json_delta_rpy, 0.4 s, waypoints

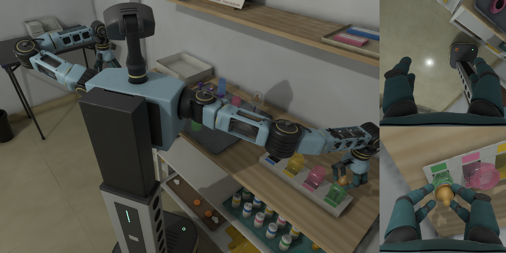R 147 -770 137, 0 0 -100, 73 69 0, 30, tips 19 -23 131, 19 23 131, -19 19 130, -19 -22 131. L 328 341 289, 0 0 -100, 0 -100 0, 112, tips 19 66 131, 19 -66 131, -19 -66 131, -19 66 131. Base. Camera -639 -441 893, 73 27 -62, 34 -94 0

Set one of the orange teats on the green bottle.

{"right": {"position": {"x": 0.3, "y": -0.3, "z": 14.7}, "rotation": {"roll": 0.0, "pitch": 0.1, "yaw": 0.0}, "grip": 0.28, "thumb": {"thumb_x": 0.0, "thumb_y": -2.8, "thumb_z": -0.1}, "index": {"index_x": 0.0, "index_y": 3.0, "index_z": 0.0}, "middle": {"middle_x": 0.0, "middle_y": 7.9, "middle_z": 1.2}, "ring": {"ring_x": 0.0, "ring_y": -3.8, "ring_z": -0.1}}, "left": {"position": {"x": 0.4, "y": -0.6, "z": 0.1}}, "base": {"forward": 0.0, "left": 0.1, "turn_left": 0.0}}
